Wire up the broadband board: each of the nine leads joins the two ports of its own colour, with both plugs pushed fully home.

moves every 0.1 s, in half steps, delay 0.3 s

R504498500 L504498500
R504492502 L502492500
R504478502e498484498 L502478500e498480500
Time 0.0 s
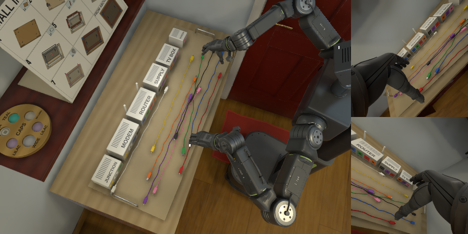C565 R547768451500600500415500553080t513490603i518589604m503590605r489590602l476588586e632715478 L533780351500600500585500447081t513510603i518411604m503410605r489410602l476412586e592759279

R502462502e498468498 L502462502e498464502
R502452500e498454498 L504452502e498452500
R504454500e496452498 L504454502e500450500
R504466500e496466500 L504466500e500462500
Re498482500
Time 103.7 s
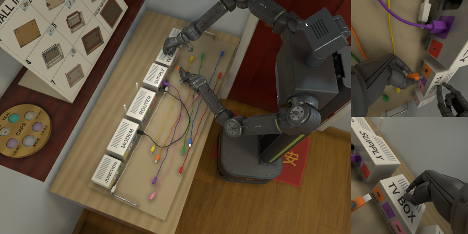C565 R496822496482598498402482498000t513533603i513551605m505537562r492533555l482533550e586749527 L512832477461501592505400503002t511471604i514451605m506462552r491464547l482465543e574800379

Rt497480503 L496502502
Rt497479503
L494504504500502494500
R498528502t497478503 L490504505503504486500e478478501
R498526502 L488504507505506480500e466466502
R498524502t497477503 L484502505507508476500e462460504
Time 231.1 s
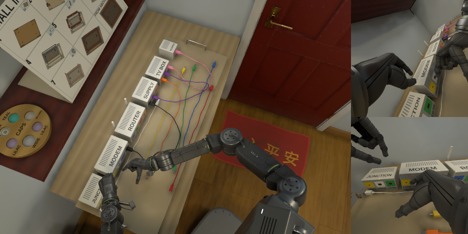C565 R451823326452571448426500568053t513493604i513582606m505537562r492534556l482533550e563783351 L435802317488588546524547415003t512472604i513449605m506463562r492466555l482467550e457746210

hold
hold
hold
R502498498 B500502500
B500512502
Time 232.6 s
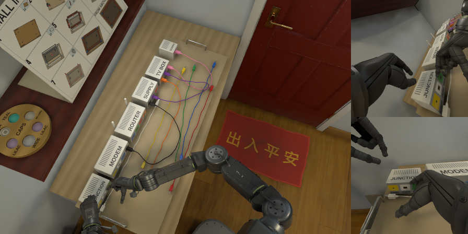C565 R437823308453571447425500566053t513493604i513582606m505537562r492534556l482533550e548783335 L421802299487588545525547415003t512472604i513449605m506463562r492466555l482467550e445746191

hold
hold
hold
R499506488508494498500
R494516470518486495500
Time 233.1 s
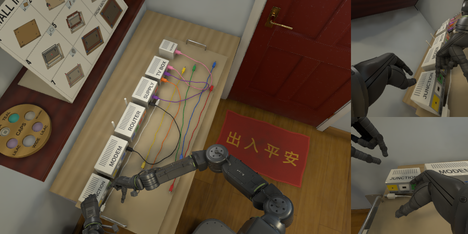C565 R436823307453571447425500566053t513493604i513582606m505537562r492534556l482533550e547783335 L420802298487588545526547416003t512472604i513449605m506463562r492466555l482467550e445747191

R490524459526478494500
R487528457530474492500
R488528465532472492500
R490528475534472492500
R493526484532474492500
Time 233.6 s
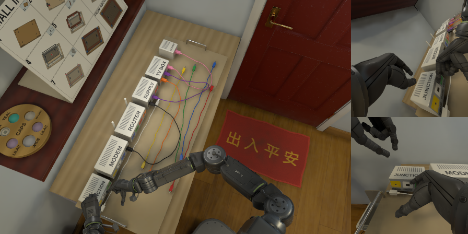C565 R435827302461578451418495558053t513493604i513582606m505537562r492534556l482533550e543781332 L420802298487588545525547416003t512472604i513449605m506463562r492466555l482467550e445746191

R496526492528476492500
R498536498520484495500
R498546500
R500548500
R502540500502498500500e489512481
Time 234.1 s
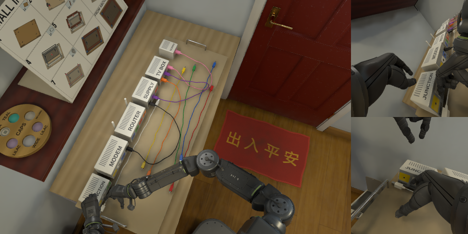C565 R433833299473589463409489540053t513493604i513582606m505537562r492534556l482533550e536777327 L420802298487588545525547416003t512472604i513449605m506463562r492466555l482467550e445746191

R504524500e491506486
hold
R514516493
R523516487t496500500
R533514484
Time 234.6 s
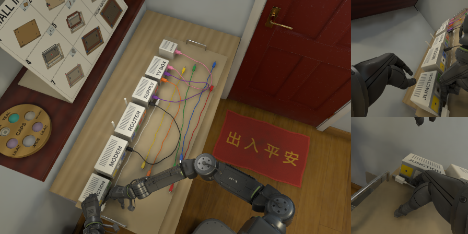C565 R433839300475590464408490538053t515494605i513582606m505537562r492534556l482533550e535778324 L421802299487588545525547416003t512472604i513449605m506463562r492466555l482467550e445746191

R537514482t493499499
R539514482t491496498
R539510484t492497498i500501499
R529494486t493500498i500495499
R516474495500502504500t494504498i500492499
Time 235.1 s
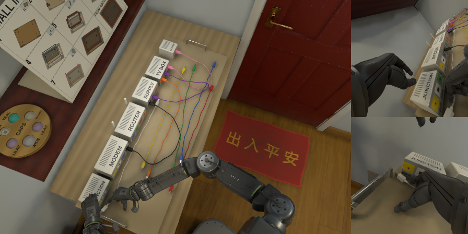C565 R438839297476590464408491538044t519502606i513582606m505537562r492534556l482533550e539780328 L421802298487588545525547416003t512472604i513449605m506463562r492466555l482467550e445747191

R504460504494508504500t494508499e509488516 L502498500
R498450508486514507500t498511500i500492499
R497452512476520507500t500511500i500488500
R495454516469524510500t500510500i500487500
R491458521465528510500t500508500i500489500
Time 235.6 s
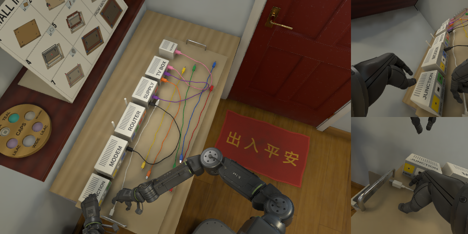C565 R441835297473589462410490542031t513511604i513572605m505537562r492533556l482533550e542780332 L420802298487588545525547416003t512472604i513449605m506463562r492466555l482467550e445746191

R489460523465528510500t501510498i501488498m500500499r500500499l500500499
R487464523467528510500t500498500i500499500m500499500r500501500l500499500
R487472523472524508500t500501500i500498500m500499500
R491480517480516505500t501518494i502482494m500500499r500500499l500500499
R496490508t500500501i499500500m500501500r500499500l500501500
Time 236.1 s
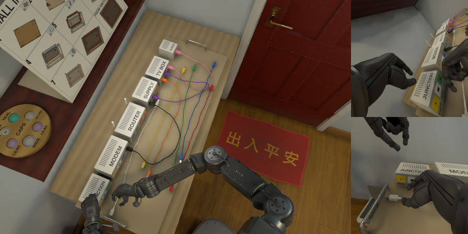C565 R438825300459576449420497560010t513523604i513555604m505537562r492534555l482533550e546784333 L420802298487588545525547416003t512472604i513449605m506463562r492466555l482467550e445746191

Rt501510498i501491498m500501499r500500499l500501499
Rt499490503i498511503m500500501r500500501l500500501
Ri499507502
hold
hold
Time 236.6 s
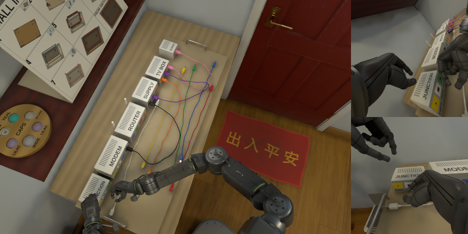C565 R436823302454570446424500565001t513530603i514549604m505537562r492534555l482533550e547785333 L420802298487588545525547416003t512472604i513449605m506463562r492466555l482467550e445746191

R504498500
R506496498
R508494498
hold
hold
hold
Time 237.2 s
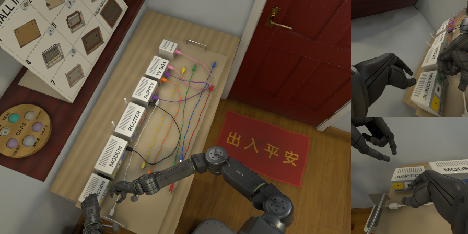C565 R437823302454570446424500565012t512522605i513556606m505537562r492534556l482533550e547785333 L420802298487588545525547416003t512472604i513449605m506463562r492466555l482467550e445746191

R497512490500490500500
R493526480502478500500
R488538473502466500500e463468486
R486542471500460500500
R485538477502460502500e450462473
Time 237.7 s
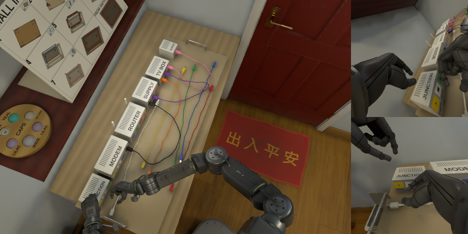C565 R436824300457571444421500561012t512522605i513556606m505537562r492534556l482533550e546784333 L420802298487588545525547416003t512472604i513449605m506463562r492466555l482467550e445746191

R483534483502466502500
R485534481502474504500
R488538475500482502500
R492538474
R497534478
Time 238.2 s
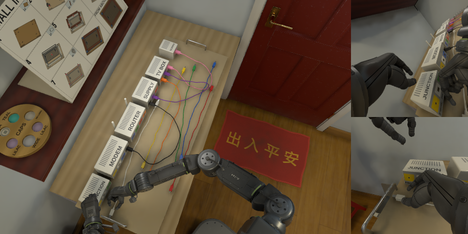C565 R433833295473571435408500539012t512522605i513556606m505536562r492534556l482533550e538780327 L420802298487588545525547416003t512472604i513449605m506463562r492466555l482467550e445746191

R501522484
hold
hold
Rt500505500i500496500
Rt500507500i501494500
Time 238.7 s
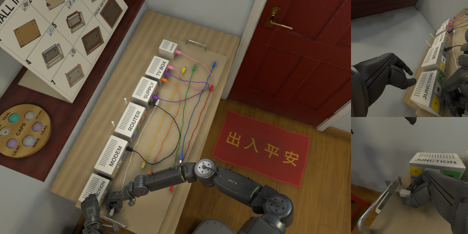C565 R432840291475571434406500535012t513522605i513556606m505536562r492534556l482533550e536786320 L420802298487588545525547416003t512472604i513449605m506463562r492466555l482467550e445746191

Ri501494500
R502498500t500506500i501494500
Rt500505499i501495499l500500499
R504498500t500507497i501493497m500500498r500500498l501500498
Rt500506498i500495498m500500497
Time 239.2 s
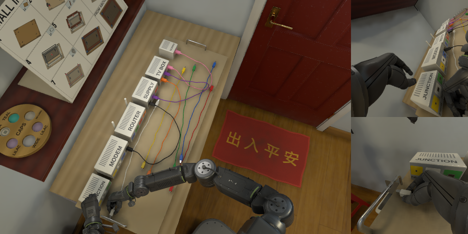C565 R432840291475571434406500535004t513527605i513551606m505536562r492534556l482533550e536786320 L420802298487588545525547416003t512472604i513449605m506463562r492466555l482467550e445746191

Rt500508498i501492498r500500497l501500498
R504496502m500500497l500500498
R509492517r500500498l500500498
R516486533
R518474539496502498500t500508498m500500498r500501498l500501499
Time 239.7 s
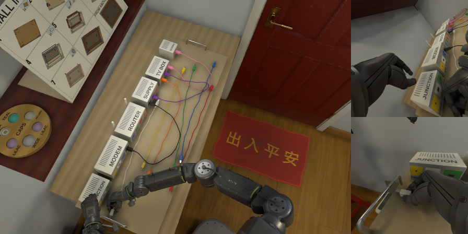C565 R432840291475571434406500535003t513528605i514550606m505537559r492534553l483533548e536786320 L420802298487588545525547416003t512472604i513449605m506463562r492466555l482467550e445746191

R518464537492506496500
R516456525482514493500e512470535
R511454515475520489500
R508446508469526488500
R508438502467526486500
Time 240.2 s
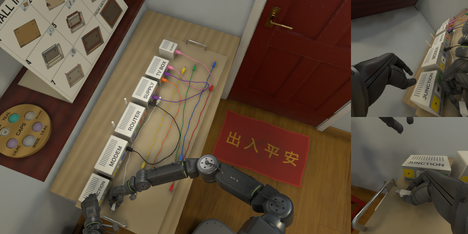C565 R434835298474569432407503538003t513528605i514550606m505537557r492534551l482534546e539784326 L420802299487588545525547416003t512472604i513449605m506463562r492466555l482467550e445746191

R508432502467526486500
R508432500471522488500
R508450500479516491500t502509498l500500499
Rt501508498
hold
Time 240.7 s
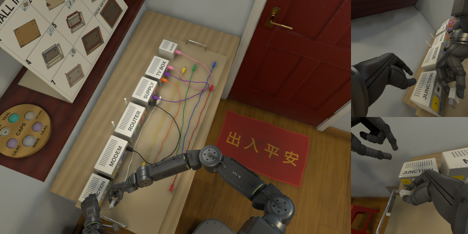C565 R435822299467556424417521551003t512528605i514550606m505537557r492535551l482534546e540773333 L420802298487588545525547416003t512472604i513449605m506463562r492466555l482467550e445746191

hold
hold
hold
R506498500492508496500t501512496i501488496m500500499r499501499 L499502510
R510498501482516493500t501514495i502486495m500501498r499501498l500501499 L495506518
R512500503473522490500t501515495m500500498e504486508 L490510529
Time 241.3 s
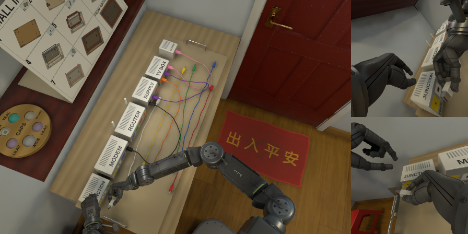C565 R435819298465552422419525553002t513528605i514550606m505537557r492535550l482534545e541771334 L420802298487588545525547416003t512472604i513449605m506463562r492466555l482467550e445746191

R514502505469526488500i502485495m500500498r500501498l500501498e502484508 L486514535
R514502505467528488500m500500498e504486508 L484524539
R514502503467530486500e502492506 L482532541
R512502501467530486500 L484542539500498500500
R512504501467530486500 L486550537
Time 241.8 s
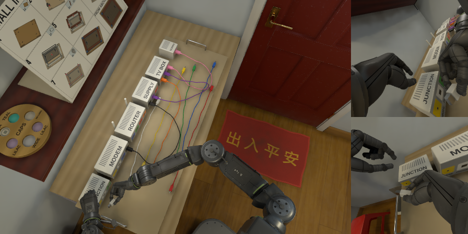C565 R436819299457541420430540559002t512529605i513550606m505537554r491536548l482535543e542768336 L418805304487588545525547415003t512472604i513449605m506463562r492466555l482467550e445749197

R512506503467530486500 L488554529
R512506503465530486500 L491554523500498502500
R510506501465530486500 L497550514
R508506502465530486500 L498546508
R508508502467530486500 L500538504
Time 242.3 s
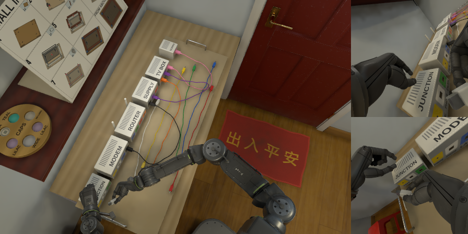C565 R437820300443528423448561560002t512529605i513550606m505537553r491536548l482535543e544770337 L414815311487588545526547415003t512472604i513449605m506463562r492466555l482467550e445758206

R506508502467530486500 L500532502
R506510502467530486500 L502524502
R506512502465530486500 L502524502t500503501
R502514502465530486500 Lt500506502
R500514504465530486500e509542487 Lt500510503
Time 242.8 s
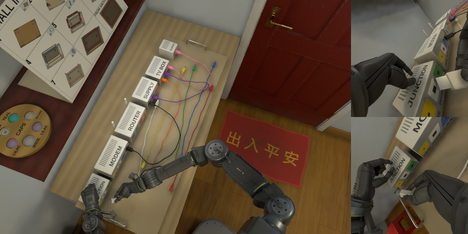C565 R438821301429516431468579552002t512529605i513550606m505537553r491536548l482535543e546776337 L414823312486588545526547416000t513467603i513449605m506463562r492466555l482467550e446765208

R498514504467530486500e511548483 Lt500513504
R498514504467530488500e511554479 Lt499516505
R498514502467530488500e509554475 Lt499519506
R498514502465530486500e506552472 Lt499521506
R496516504465530486500e504550468 Lt499523506
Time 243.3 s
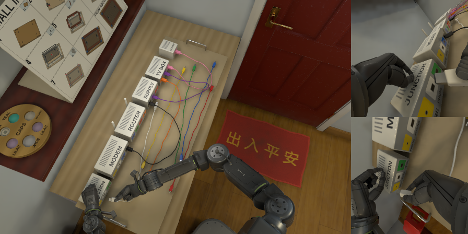C565 R437824302417509445486592536002t512529605i513550606m505537553r491536548l482535543e548784335 L414824313486588545526547416000t514462601i513449605m506463562r492466555l482467550e446766208

R494518504467530486500e502548464 Lt498525505
R494518502469528488500e498540466 Lt498527505
R492518502475524489500e498536466 Lt498529505
R488524505484516493500e492528468 Lt498531505
R484530509 Lt498532504
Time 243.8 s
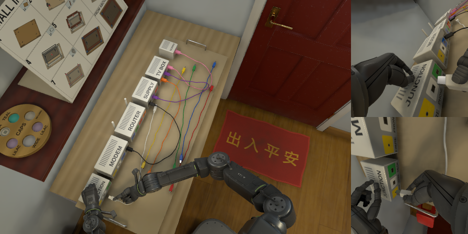C565 R436827303408506462501599514002t512529605i513550606m505537553r491536548l482535543e549795328 L414823313486588545526548416000t513463602i513449605m506463562r492466555l482467550e446766209

R486524507 Lt499533503
L502518498t499535503
Lt499536503
Lt499537503
R500500500 Lt499538502
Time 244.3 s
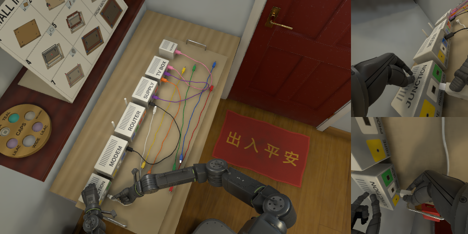C565 R434832304406506468504600507002t512529605i513550606m505537553r491536548l482535543e548798323 L414823313486588545526548416000t513465602i513449605m506463562r492466555l482467550e446766209

Lt499539502
R498502502496498498500
R492502502490494497500 Lt500539502
R486504505484490495500 L504520496
R482506507480486493500
R484504507482488495500 L502522496
R488502505 L502522496
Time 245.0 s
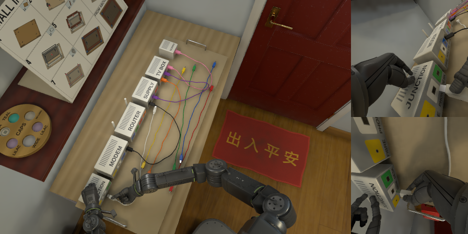C565 R433832305406506466505600503002t512529605i513550606m505537553r491536548l482535543e546797323 L414823313486588546526548416000t513466602i513449605m506463562r492466555l482467550e446766209

R490500505 Lt501538502
R492500504
R492500504
R492500504
hold
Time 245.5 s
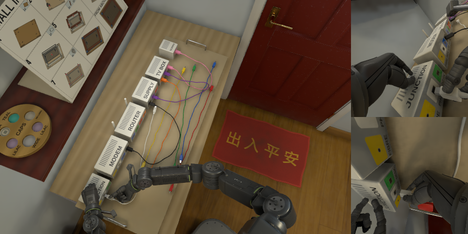C565 R430833305409505460508600495002t512529605i513550606m505537553r491536548l482535543e542796320 L414823313486588546526548416000t513467602i513449605m506463562r492466555l482467550e446766209

R496500500
Rt503516495i503484494r500500499
Rt503518493i503481492
Rt504521492i504479491
Rt504523490i504476489
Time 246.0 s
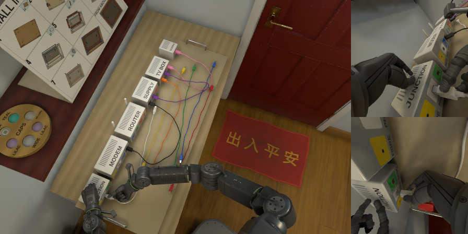C565 R429833306409505460508600494002t511529605i513550606m505537553r491536548l482535543e541795319 L414823313486588546526548416000t513467602i513449605m506463562r492466555l482467550e446766209

R498500502498500498500t505527488i505473486
R496500502494500494500t505528487i505472485
R496498502487498489500 L502524498
R494498502487498489500
R490498503491500490500
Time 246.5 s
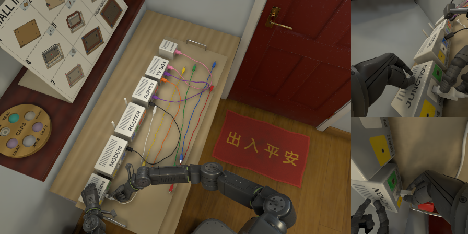C565 R429833306409505459509599494001t510530604i514550606m505537553r492536547l482535543e541795319 L414823313486588546526548416000t513467602i513449605m506463562r492466555l482467550e446766209

R488496503496500492500
R486496503498500494500 L502526498
R484494503498500494500
R482492503e473472490
R480492503500500496500e475470489 L502526498t502538503
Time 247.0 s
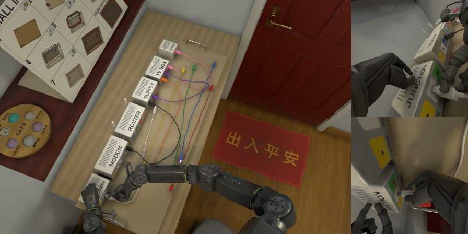C565 R429833306410509458516598488000t508531604i514550606m505537553r492536547l482535543e537792317 L414823313485588546526548416000t513467602i513449605m506463562r492466555l482467550e446766209

R480492503e477474489
Re481482491
Rt510520491i505468485 L502526498
hold
hold
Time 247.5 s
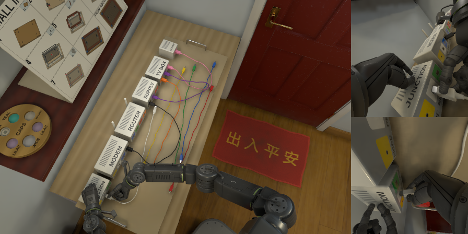C565 R427832307410512458519597487000t505537601i514554607m505537553r492536547l482535543e534788316 L414823313485588546526548416000t513466602i513449605m506463562r492466555l482467550e446767209

Lt503539503
hold
R490494499496500498500t512521490i507462480
R490490499488500493500t512522489i507461479
R490488501483500487500i507462480e469466480 Lt504539502
R488486501481500485500e460456470
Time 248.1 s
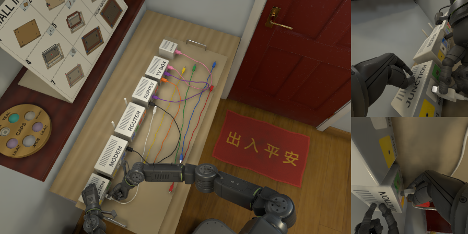C565 R427832307410512458519597487000t504538601i513555607m505537553r492536547l482535543e533788316 L414823313485588546526548416000t513466602i513449605m506463562r492466555l482467550e446767209

R486488503485500489500e451450457 L502526498
R484490503e446446439
Re454454441 Lt504539503
R490490501 Lt503539504
Rt512522488
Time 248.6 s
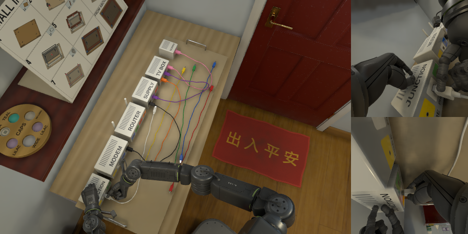C565 R426831307412515456528593476000t504538601i513555607m505537553r492536547l482535543e526781310 L413823313485588545526548416000t514466601i513449605m506463562r492466555l482467550e446767209

Lt505539504
Lt504539504
hold
hold
R498504498t509516493i505468487e509514514 Lt503540503
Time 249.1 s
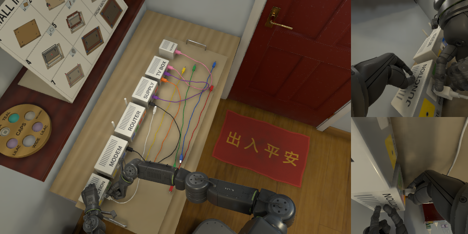C565 R426831308412516456529593475000t503540600i513556607m505537553r492536547l482535543e522777305 L413823313485588546526548416000t515466601i513449605m506463562r492466555l482467550e446767209

R502512496500500500500t503505498i501489497e520524527
R504512496t500500499i500501500e520526527
R502510498500500502500t501500499i500503500e517520523
R508506498506502508500t501501499i500504500 Lt502540502
R517504491513502515500t501503499i500502500
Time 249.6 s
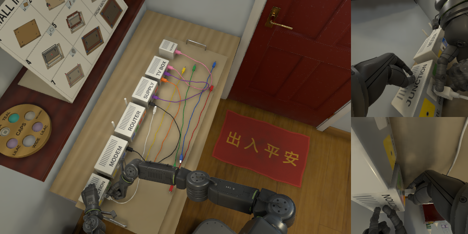C565 R426832307412516456529593476000t502536601i513555607m505537553r492536547l482535543e525779308 L413823313485588546526548416000t514465602i513449605m506463562r492466555l482467550e446767209

R533506482519502523500t501500500i499504500e584544595
R543506475522502527500t505495502i499500500m500499504r500500501l500499501
R541506476517500523500t509492503i500498499m500499506r500498505l500498504 Lt500540503
Rt511491503i500495499m500499506r500499504l500499503
R512500491t507494502i500496499m500500505r500498504l501498503
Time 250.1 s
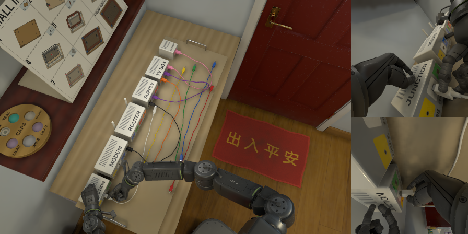C565 R429832306410510459518597485003t504532602i513560607m505537554r492536547l482535543e537787322 L413823313486588546526548416000t515465601i513449605m506463562r492466555l482467550e446767209

Rt502498500m500501503r500498503l501499504 Lt501539504
Rt499500500m500500502r500499503
Rm500500502r500500503
Rr500501503
Ri500499500r500501503 Lt501538504
